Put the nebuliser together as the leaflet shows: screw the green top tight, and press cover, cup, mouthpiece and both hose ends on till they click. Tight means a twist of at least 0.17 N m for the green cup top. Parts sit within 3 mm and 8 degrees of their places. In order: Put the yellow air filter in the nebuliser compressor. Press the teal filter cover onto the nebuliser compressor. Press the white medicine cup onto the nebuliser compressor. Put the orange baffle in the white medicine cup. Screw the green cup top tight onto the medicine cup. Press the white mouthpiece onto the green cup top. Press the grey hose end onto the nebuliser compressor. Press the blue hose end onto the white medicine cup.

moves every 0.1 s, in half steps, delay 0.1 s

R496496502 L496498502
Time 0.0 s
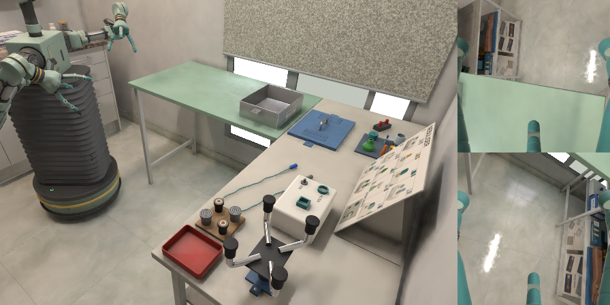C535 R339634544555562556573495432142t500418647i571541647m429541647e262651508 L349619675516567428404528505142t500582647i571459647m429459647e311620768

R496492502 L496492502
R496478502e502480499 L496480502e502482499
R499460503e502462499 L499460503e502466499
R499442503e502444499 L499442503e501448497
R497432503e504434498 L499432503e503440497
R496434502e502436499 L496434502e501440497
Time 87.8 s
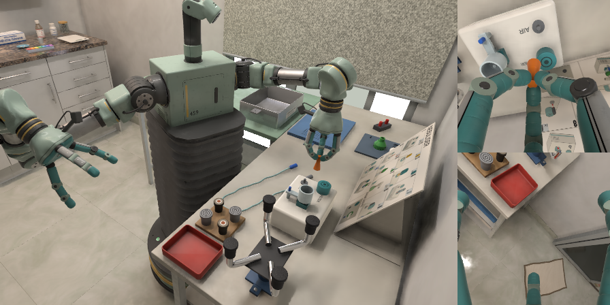C535 R425616380576562479477496403142t500418647i571541647m429541647e356633430 L570624420502600496539503592006t500510646i510494646m490494646e591588485

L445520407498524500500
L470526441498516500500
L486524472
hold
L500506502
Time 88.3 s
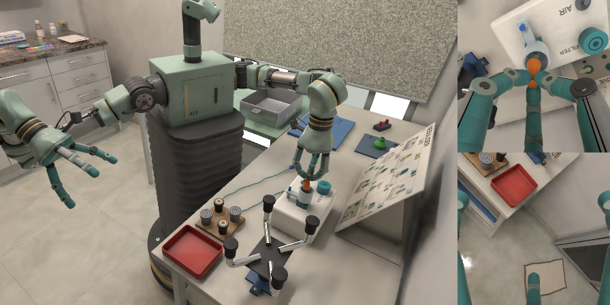C535 R425616380576562479477496403142t500418647i571541647m429541647e356633430 L563629407501600495549503587006t500510646i510494646m490494646e583590475

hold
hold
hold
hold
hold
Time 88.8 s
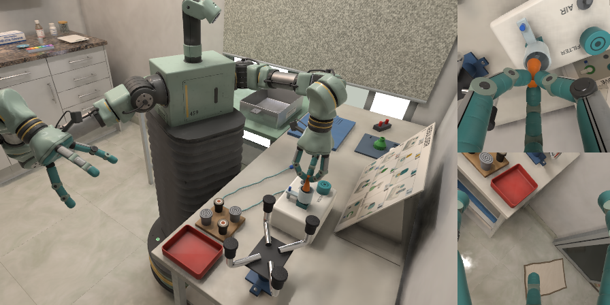C535 R425616380576562479477496403142t500418647i571541647m429541647e356633430 L563629407501600495549504587006t500510646i510494646m490494646e583590475

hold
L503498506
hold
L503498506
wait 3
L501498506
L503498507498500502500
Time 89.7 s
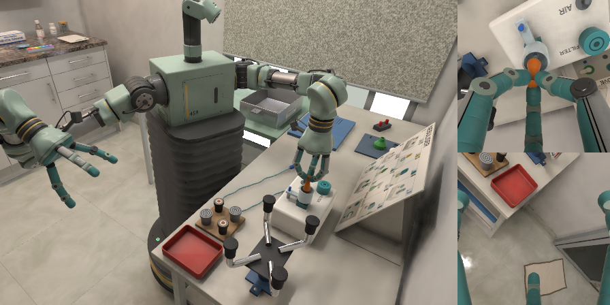C535 R425616380576562479477496403142t500418647i571541647m429541647e356633430 L563630407501600495549504587006t500510646i510494646m490494646e583590475

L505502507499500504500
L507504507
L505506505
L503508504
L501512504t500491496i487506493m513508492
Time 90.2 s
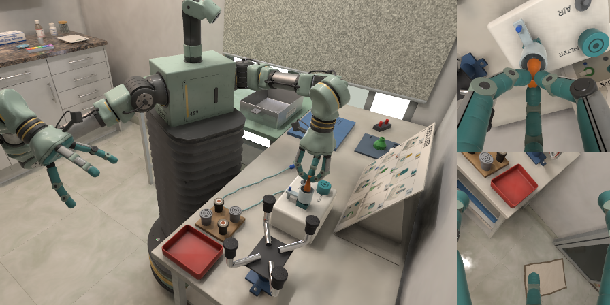C535 R425616380576562479477496403142t500418647i571541647m429541647e356633430 L564631408500600495549505587006t500510646i510494646m490494646e584592476

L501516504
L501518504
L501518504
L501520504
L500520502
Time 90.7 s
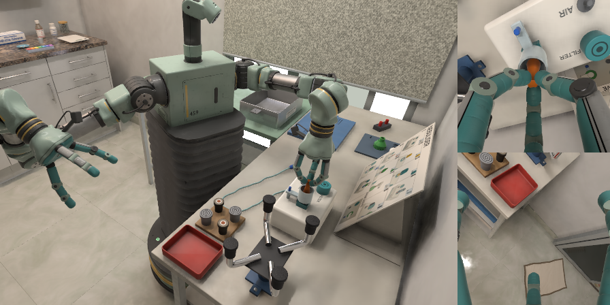C535 R425616380576562479477496403142t500418647i571541647m429541647e356633430 L564635408500600495549505587006t500510647i510494646m489494646e585595476

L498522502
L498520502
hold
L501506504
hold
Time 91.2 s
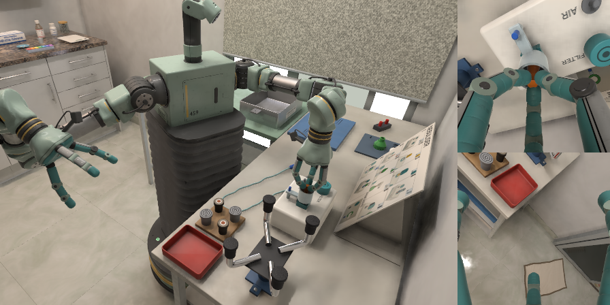C535 R425616380576562479477496403142t500418647i571541647m429541647e356633430 L564639408500600495549505587006t500510647i510494646m489494646e585597476

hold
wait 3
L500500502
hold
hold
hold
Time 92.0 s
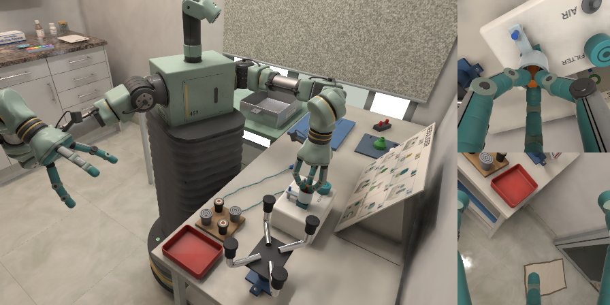C535 R425616380576562479477496403142t500418647i571541647m429541647e356633430 L564639408500600495549505587006t500510646i510494646m489494646e585597476

Lt500495497i493503496m507504496
Lt500501500i499500500m501500500
Lt500502500i501499500m499499500
Lt500503500i502499500m498499500
Lt500503500i503498500m497498500
Lt500509500i507496500m493496500
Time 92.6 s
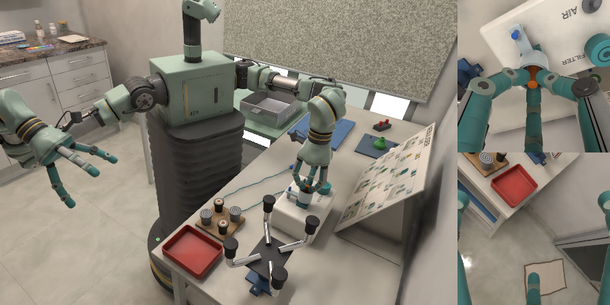C535 R425616380576562479477496403142t500418647i571541647m429541647e356633430 L564639408500600495549505587011t500513646i512493646m487493646e585598476

Lt500516500i514492500m486492500
Lt500524500i520489500m481489500
Lt500524500
Lt500512500
Lt500503500
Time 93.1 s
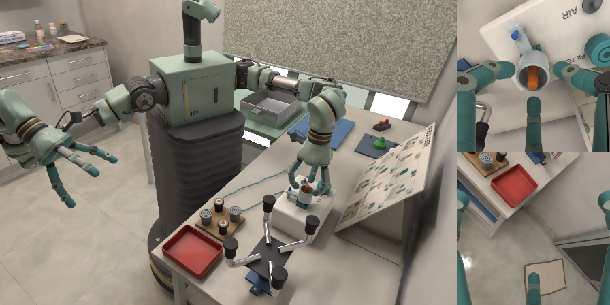C535 R425616380576562479477496403142t500418647i571541647m429541647e356633430 L564639408500600495549505587059t500540646i532482646m468482647e585598476

hold
hold
L501496504t500499500
L502484512496498501500
L509462523494496499500
L522460551487490494500
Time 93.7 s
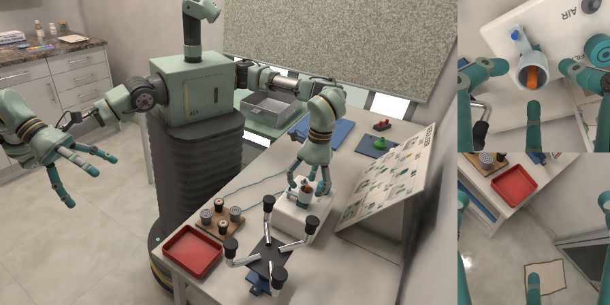C535 R425616380576562479477496403142t500418647i571541647m429541647e356633430 L564637409500600493549506587062t500539647i534480646m466480647e587597478

L541478588479482488500
L563500614475474485500
L582508627474470483500
L594508626478470482500
L597506624482470481500
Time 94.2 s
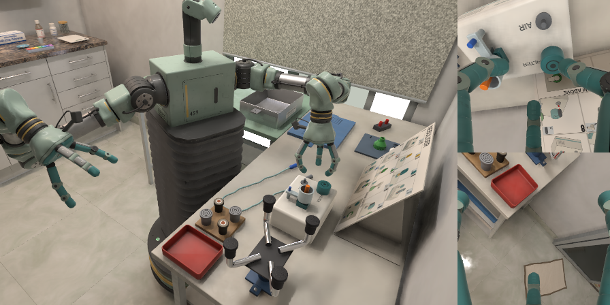C535 R426616380576562479477495403142t500418647i571541647m429541647e356633430 L578636429513597478534517592062t500539647i534480646m466480647e602601501

L599504621484470481500
L599504621484468481500
L599506623484468481500
L601506623484468481500
L601506623484468481500
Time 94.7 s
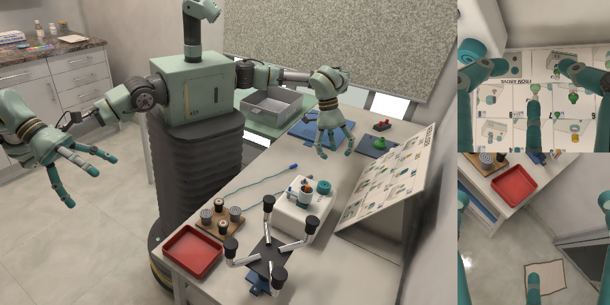C535 R425616380576562479477496403142t500418647i571541647m429541647e356633430 L599637454532590471516525595062t500539647i534480646m466480647e610604532

L601506623484468483500
L601508621487468484500
L601512619492468489500
L602518617497470496500
L604524614501470506500
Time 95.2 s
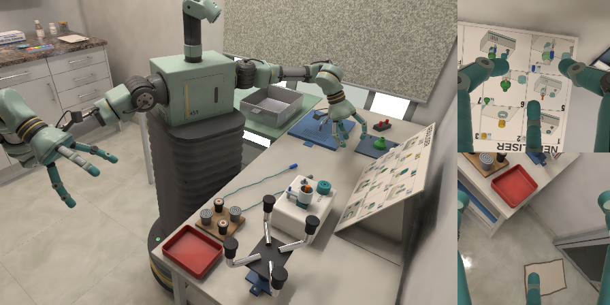C535 R425616380576562479477495403142t500418647i571541647m429541647e356633430 L621639478546584473497532595062t500539647i534481646m466480647e608607561

L606528614505470513500
L607532612508468519500
L609534609510468522500
L614536604509470525500
L616534596508470529500
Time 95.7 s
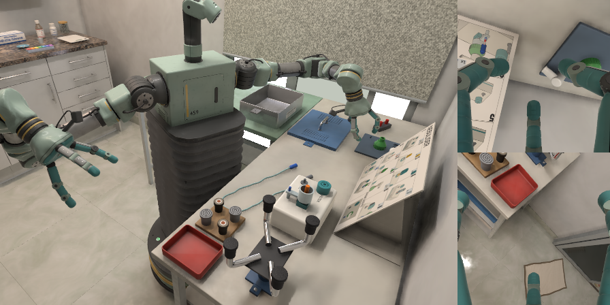C535 R426616380576562479477495403142t500418647i571541647m429541647e356633430 L646647503537592488470524592062t500539647i534481646m466480647e603606576

L616532585506472531500
L614528574506474533500
L601524560506478531500
L587520550505480527500
L577518542505482524500
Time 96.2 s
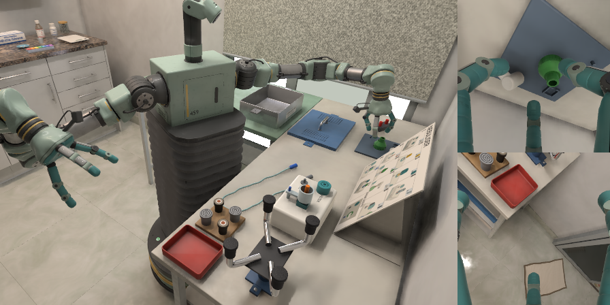C535 R426616380576562479477495403142t500418647i571541647m429541647e356633430 L668654517516599497450511586062t500539647i534481646m466480647e606608567

L564520536504484520500
L548526527503488516500
L528526519
L514518509501496504500
hold
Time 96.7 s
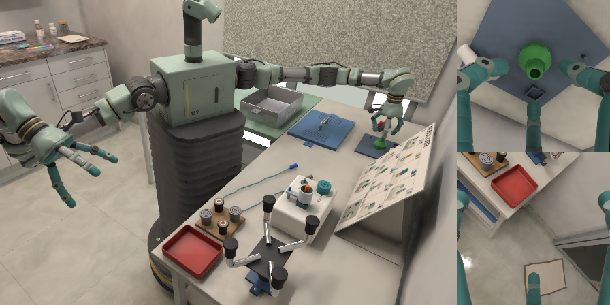C535 R426616380576562479477495403142t500418647i571541647m429541647e356633430 L676659522507600499444505583062t500539647i534481646m466480647e609608553

hold
hold
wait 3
L496496501
L496494499
hold
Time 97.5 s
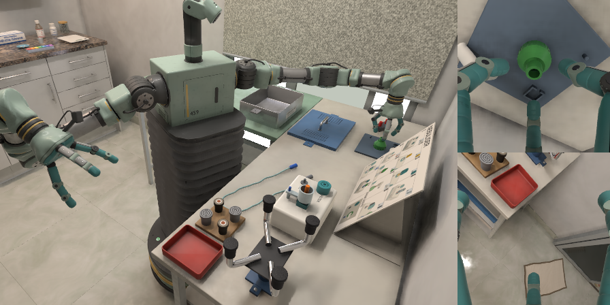C535 R426616380576562479477495403142t500418647i571541647m429541647e356633430 L676659522507600499444505582062t500539647i534481646m466480647e609608553

hold
hold
L498518500500502500500
L496540501
L496556503
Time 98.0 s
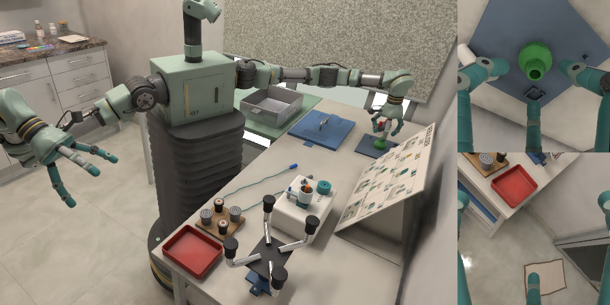C535 R426616380576562479477495403142t500418647i571541647m429541647e356633430 L676661521507600499444505583062t500539647i534481646m466480647e609610553

L496560503500502500500
L496552503
L496542501
L496526503
hold
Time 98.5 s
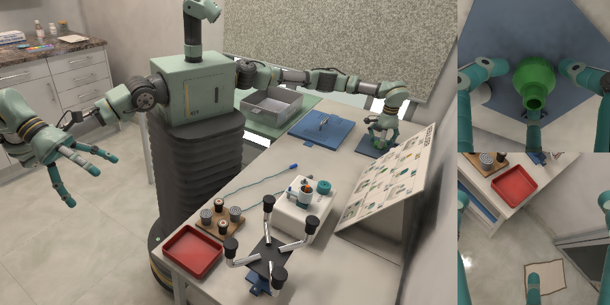C535 R426616380576562479477495403142t500418647i571541647m429541647e356633430 L676672521507600499445504583062t500539647i534481646m466480647e609614554

L498502502
hold
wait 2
Lt500495500i496502500m504502500
hold
Lt500495500i496502500m504502500
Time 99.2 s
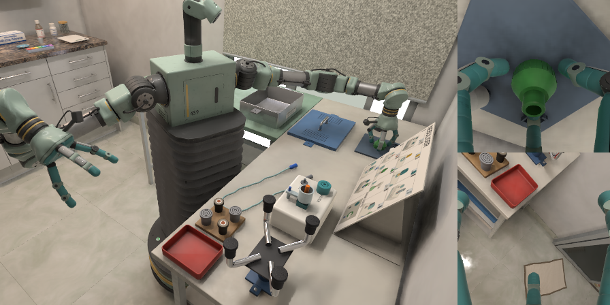C535 R426616380576562479477495403142t500418647i571541647m429541647e356633430 L676673522507600499445505583058t500537647i532481646m468481647e609615554

Lt500495500i496502500m504503500
Lt500495500i496502500m504503500
Lt500495500i496502500m504503500
Lt500501500i496502500m499500500
Lt500496499i496503499m505503499
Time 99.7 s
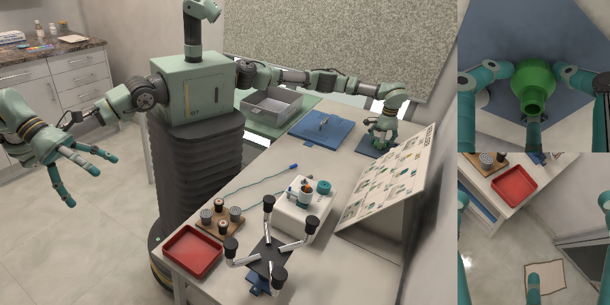C535 R426616380576562479477495403142t500418647i571541647m429541647e356633430 L676673522507600499445505583048t500532647i527484647m471484647e609615554

Lt500492497i491506497m511506496
Lt500487496i487508495m516509494
L498490500
L498476500m513508495
L496450501t500489496
L492416500500502500500
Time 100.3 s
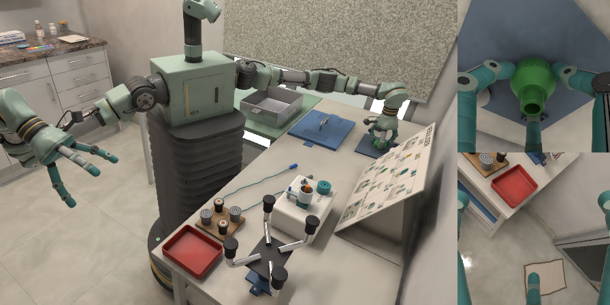C535 R426616380576562479477495403142t500418647i571541647m429541647e356633430 L676670522507600499445504583045t500530646i527484646m473484646e609613554

L471404485500506500500
L437414467500510500500
L403432450500514500500
L380444438500518502500
L372446429500520502500
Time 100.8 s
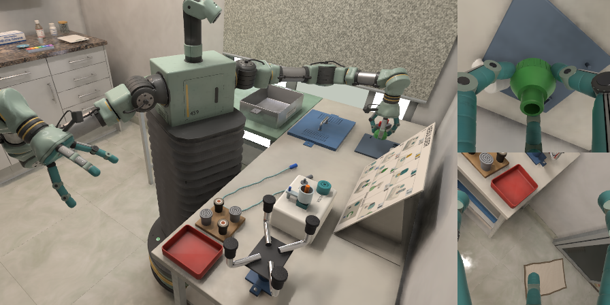C535 R426616380576562479477495403142t500418647i571541647m429541647e356633430 L666655516507600499450505586045t500530646i527484646m473484646e607608562

L375446420500522502500
Re500496498 L379446413500520502500e505482483
L384444406500520502500
L389444399500520502500
L392442397500522502500
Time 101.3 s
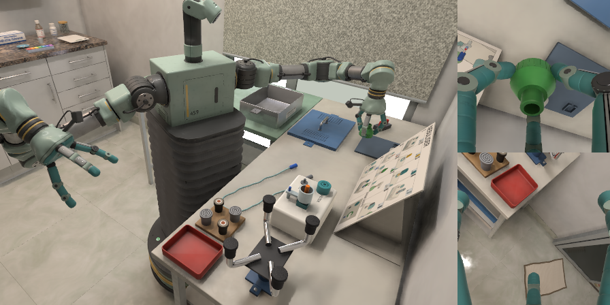C535 R426616380576562479477495403142t500418647i571541647m429541647e356633430 L641644498507600498463504593045t500530646i527484646m473484646e608604559

L394446394500522502500e513468418
L396450394500522502500
L395458392500520502500e506464407
L395466390498520502500e503468398
L394476386498522502500e498478386
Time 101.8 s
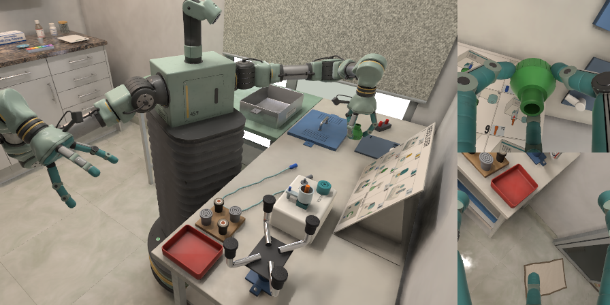C535 R426616380576562479477495403142t500418647i571541647m429541647e356633430 L619634476506600498478503597045t500530646i527484646m473484646e610598541

L394482386498522502500
L394486384500522502500
L396488386500522500500
L396488386498522500500
L396488386498522500500
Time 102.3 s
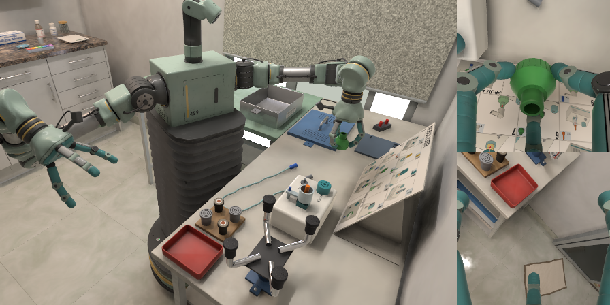C535 R425616380576562479477496403142t500418647i571541647m429541647e356633430 L597631451505600498493503600045t500530646i527484646m473484646e607595515

L396488386498522500500
L396488386498522500500
L398490383498522500500
L401494381498522502500
L412502383498522500500
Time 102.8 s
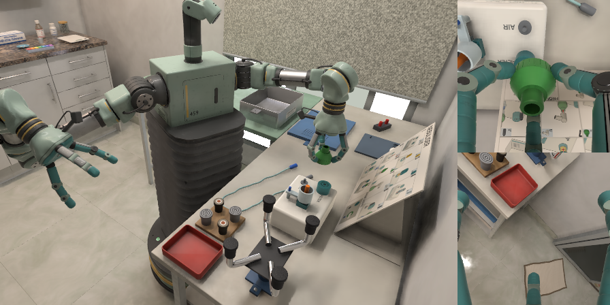C535 R425616380576562479477496403142t500418647i571541647m429541647e356633430 L575629426504600496509503600045t500530646i527484646m473484646e594592489

L431514395498518500500i487509494
L453524417498514500500
L474528452
L490522480
L499512496
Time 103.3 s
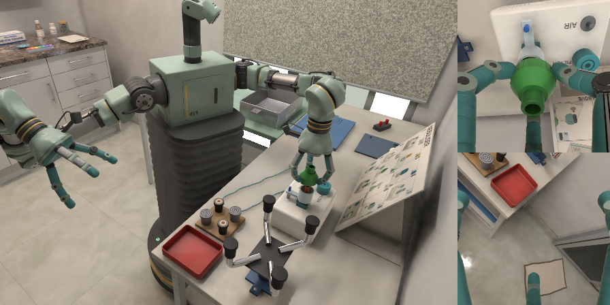C535 R425616380576562479477496403142t500418647i571541647m429541647e356633430 L563633408503600496520503598045t500530646i527485646m473484646e583593475

hold
hold
hold
hold
hold
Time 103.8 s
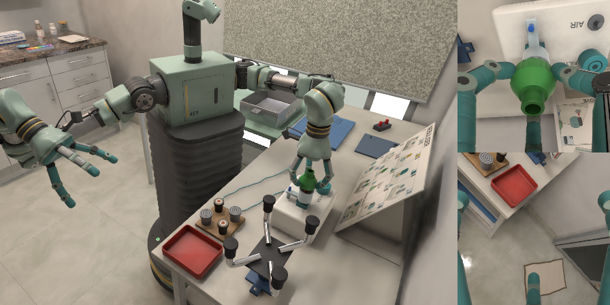C535 R425616380576562479477496403142t500418647i571541647m429541647e356633430 L563634407503600495520504598045t500530646i527485646m473484646e583594474

L501498506
L503498507
Li487508495m512509496
hold
hold
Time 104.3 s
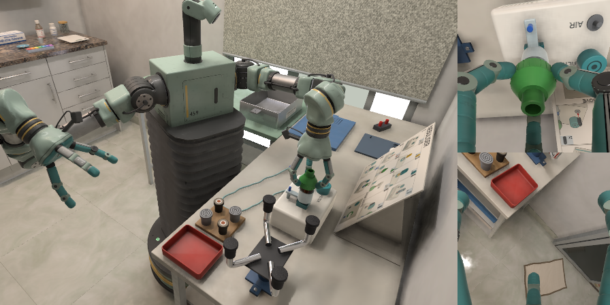C535 R425616380576562479477496403142t500418647i571541647m429541647e356633430 L563634408503600495520504598045t500530646i527484646m473485646e584594475

L502498502502500498500
L504500501
L504504501
L503508504
L503512504
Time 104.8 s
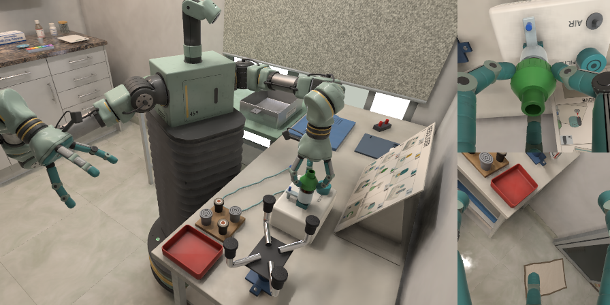C535 R425616380576562479477496403142t500418647i571541647m429541647e356633430 L564635407504600496520503598045t500530646i526484646m473485647e583594475

L503512504
L501516504
L501518504
L500522502
L500520502500506500500m513508495
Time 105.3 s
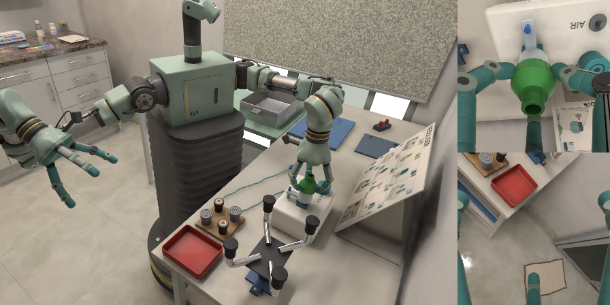C535 R425616380576562479477496403142t500418647i571541647m429541647e356633430 L564639407504600496520503598045t500530646i526484646m473485647e584597475

L500516502500538500500
L501508504500574500500
L501504504500602500500
L501504504500614500500
L500504502500616500500
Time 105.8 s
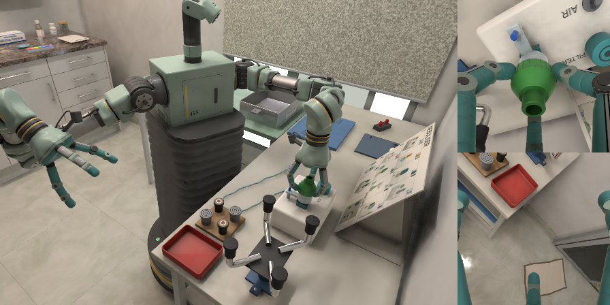C535 R425616380576562479477496403142t500418647i571541647m429541647e356633430 L564640407502600495570503571045t500530646i526484646m473486646e585596476

L500504502500618500500t500489497i489509496m514506496
L500504502500618500500
L500502502500618500500
L500502502500618500500e495492495
L498504502500618500500
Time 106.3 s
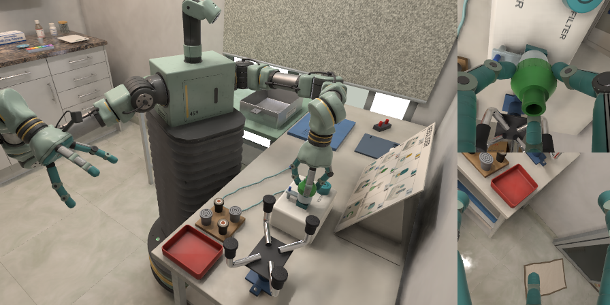C535 R425616380576562479477496403142t500418647i571541647m429541647e356633430 L564640407498600495600502504045t500531646i527485646m474485646e585592477

L498504502500618500500
L498504502500618500500m512507495
L499502504500620500500
L499502504500620500500
L499502504500618500500
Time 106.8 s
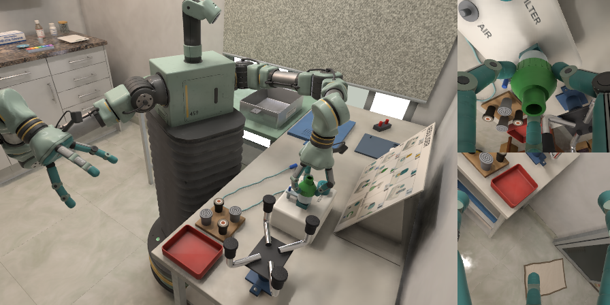C535 R425616380576562479477496403142t500418647i571541647m429541647e356633430 L564640407495600498569502428045t500531647i527486646m474485646e584589477

L499502504500618500500
L497502505500618500500
L497502505500618500500
L497502505500618500500
L499502504500620500500
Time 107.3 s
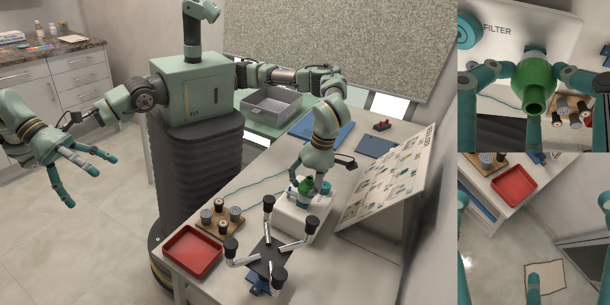C535 R425616380576562479477496403142t500418647i571541647m429541647e356633430 L564640407496600502493502400045t500531647i528486646m474485646e582585475

L499502504500620500500i487507495m510507496
L499502504502618500500
L499502504502618500500
L499502504502618500500
L499502506500618500500
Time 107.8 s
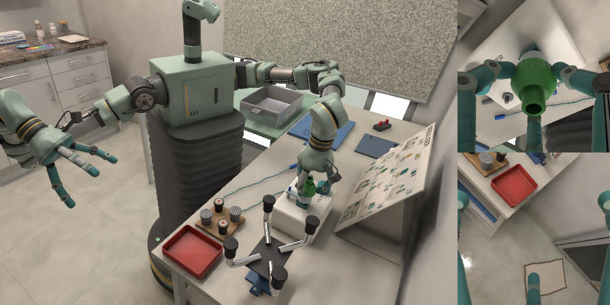C535 R425616380576562479477496403142t500418647i571541647m429541647e356633430 L564641407500600505416503446045t500531647i527485646m473486646e579581474

L499502506500618500500
L499502506502618500500e495498497
L499502506502618500500
L499502506502618500500
L501502506500612500500
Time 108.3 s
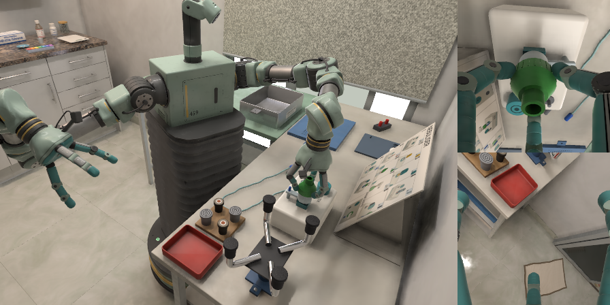C535 R425616380576562479477496403142t500418647i571541647m429541647e356633430 L564641407504600504402503519045t500530647i527485646m473485646e578579474

L501502506500582500500
hold
hold
hold
Lt500489496i488509495m512507496
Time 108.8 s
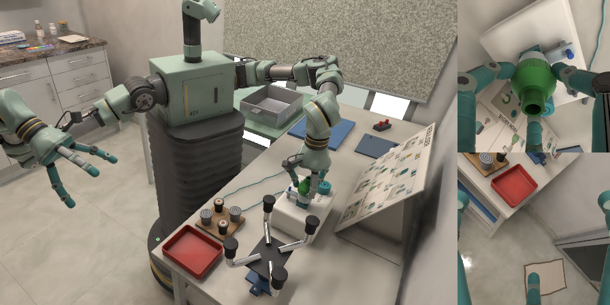C535 R425616380576562479477496403142t500418647i571541647m429541647e356633430 L564641407505600502415503552045t500530647i527484646m473485646e579578475

hold
L501500506t500494498i494505498m506504498
Lt500500501i499500500m500501500
L501498506t500502500i501499500m498500500
L501498504502496500500t500503500i502499500m497499500
L501496504500470500500t500504500i503498500m497498500
L501496504500430500500t500507500i505497500m495497500
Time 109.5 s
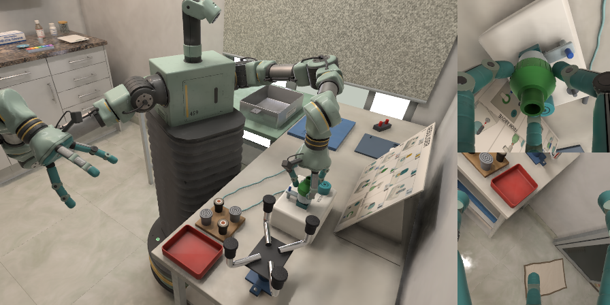C535 R425616380576562479477496403142t500418647i571541647m429541647e356633430 L564641407505600503414503551051t500533647i530483646m471484646e579578475

L499496504500394500500m496497500
L499498504500374500500
L500498502500368500500m498498501
L500498502500366500500
L500496502498366500500
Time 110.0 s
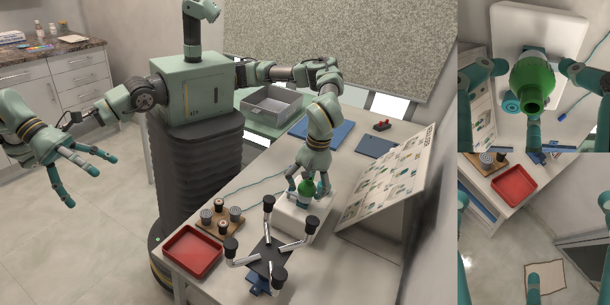C535 R425616380576562479477496403142t500418647i571541647m429541647e356633430 L564641408502600505403503476062t500539647i534480646m466480647e578580474

L501498504498366500500e508524498
L501498504498366500500
L501498504500364502500
L500496502500364502500
L500498502500364500500
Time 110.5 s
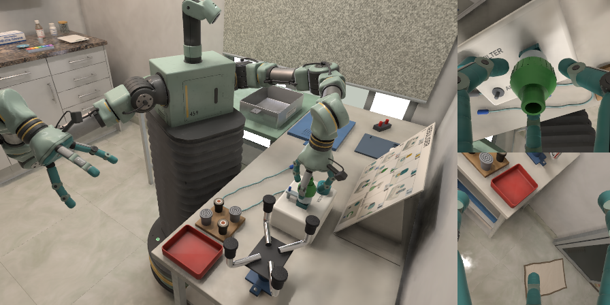C535 R425616380576562479477496403142t500418647i571541647m429541647e356633430 L563641407496600504465502406063t500539647i534480646m466480647e581584475

L501498504500366500500
L501498504500366500500
L501498504500366500500e511528504
L501498504500364500500
L501498504500364500500
